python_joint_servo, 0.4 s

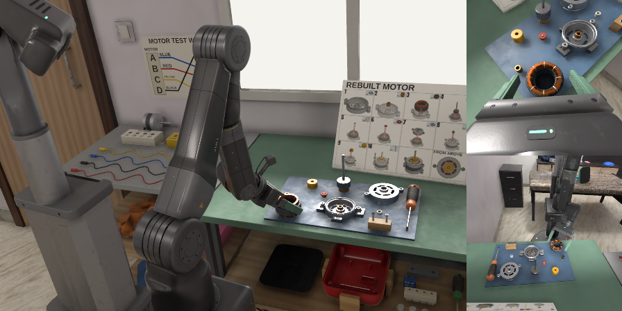R joints 6 45 126 -148 39 -7, 509 -69 41, 60 -40 -69, -56 -83 0, 104. Torso joints 394. Base. Camera -550 -576 813, 75 48 -45, 48 -87 -13
arm.servo_j([0.110, 0.785, 2.201, -2.578, 0.672, -0.114])
arm.gripper.move(0.104)
torso.move(0.394)
base.move(0.000, 0.000, 0.000)

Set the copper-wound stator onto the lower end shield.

arm.servo_j([0.109, 0.792, 2.198, -2.579, 0.675, -0.112])
arm.gripper.move(0.064)
